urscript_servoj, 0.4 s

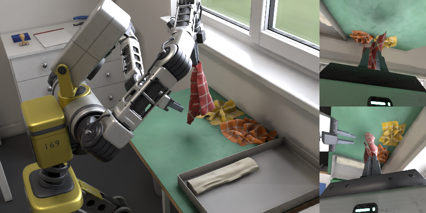R joints 127 1 -98 54 118 -101 106, 490 12 326, 14 0 -99, 78 61 11, 3. L joints 120 11 -107 126 62 -86 119, 409 -2 163, 76 -1 -64, 1 100 0, 20. Torso joints 296. Base. Camera -151 -1078 875, 35 79 -50, 90 -44 -5
servoj([2.2089, 0.0106, -1.7110, 0.9383, 2.0533, -1.7555, 1.8510]) # right
rq_move(248) # right
servoj([2.0911, 0.1835, -1.8598, 2.2039, 1.0817, -1.5000, 2.0832]) # left
rq_move(209) # left
set_torso([0.296])
set_base([0.000, 0.000, 0.0000])

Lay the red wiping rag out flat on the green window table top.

rq_move(242) # right
servoj([2.0816, 0.2393, -1.8972, 2.2528, 0.9728, -1.4351, 2.0387]) # left
rq_move(216) # left
set_base([0.000, 0.000, -0.0003])
